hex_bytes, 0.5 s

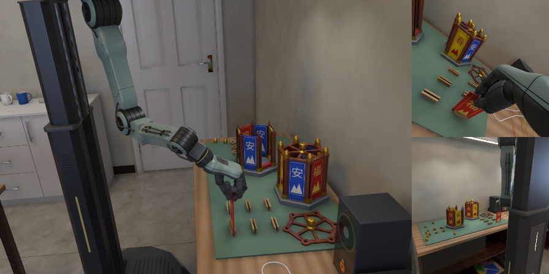R 45 622 983, 8 100 0, 100 -8 1, 0, tips 19 48 149, 31 64 151, 8 66 149, -14 49 75. Base. Camera 774, -3 38 92, 100 7 0

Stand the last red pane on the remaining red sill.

88688F43A7F87F4864FFF8008008008008008008008008008008117C9800800800
